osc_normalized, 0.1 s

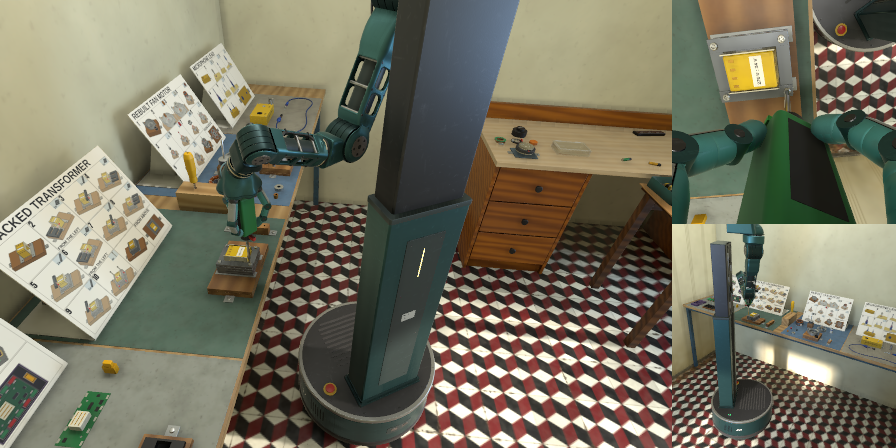R 14 405 992, -1 1 -100, -91 -41 0, 38, tips 0 -22 152, 26 15 151, -26 15 151. Base. Camera -741 539 1573, 71 -36 -61, -42 -91 4

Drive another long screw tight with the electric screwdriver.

[-0.003, -0.004, 0.019, -0.003, -0.001, 0.015, 0.69, 0.000, 0.000, 0.000, 0.000, 0.000, 0.000, 0.000, 0.000, 0.006, 0.000, 0.000, 0.000]
